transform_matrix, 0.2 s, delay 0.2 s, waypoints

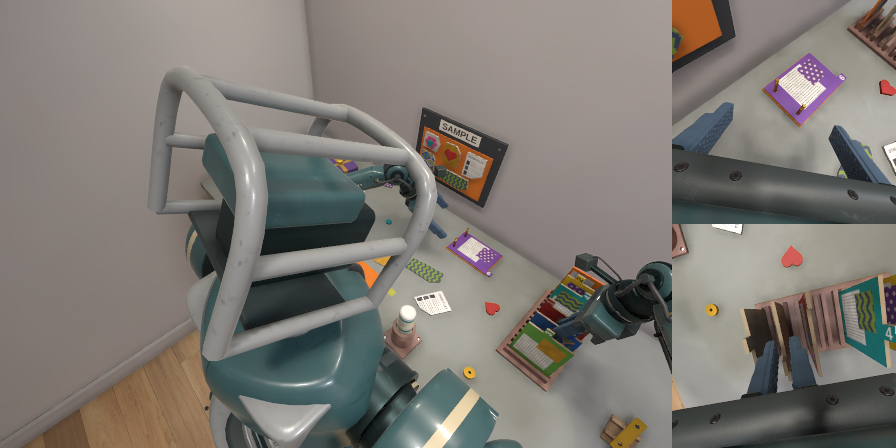R 458 -270 139, -6 26 -96, 100 -1 -7, 15. L 578 98 84, 39 -58 -71, -83 -56 0, 110. Base. Camera -54 -208 774, 42 53 -73, 75 -66 -4
right matrix: 0.030 0.997 -0.064 0.458 0.966 -0.012 0.257 -0.270 0.255 -0.070 -0.964 0.139; gripper: 0.015
left matrix: 0.400 -0.829 0.392 0.578 -0.592 -0.560 -0.580 0.098 0.700 0.000 -0.714 0.084; gripper: 0.110
base: 0.000 0.000 0.000

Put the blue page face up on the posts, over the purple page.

right matrix: 0.030 0.998 -0.064 0.458 0.966 -0.012 0.257 -0.270 0.256 -0.069 -0.964 0.129
left matrix: 0.392 -0.832 0.392 0.578 -0.594 -0.554 -0.583 0.098 0.703 -0.004 -0.711 0.084
